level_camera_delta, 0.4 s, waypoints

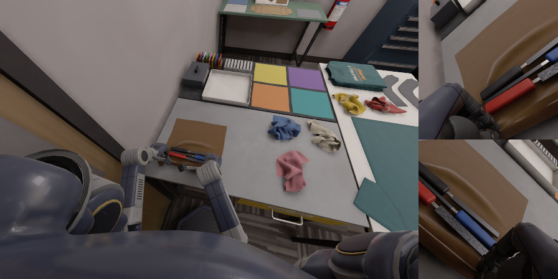R -2 669 250, -1 100 -8, 12 8 99, 0, tips 15 39 125, 22 51 126, 5 50 126, -12 47 122, -28 49 109. L -220 669 302, -2 100 -7, -20 -8 -98, 0, tips 15 -40 125, 21 -51 126, 2 -46 125, -12 -46 122, -28 -49 109. Base. Head 12 58. Camera 1462, 0 85 53, 100 0 0

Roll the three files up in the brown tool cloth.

R503490517490500501500t506540478i496478489m500489494r500501500l500500500 L503489519489500503500t505461478i497523489m502509495r500499500l500500500 B500500500 E500500
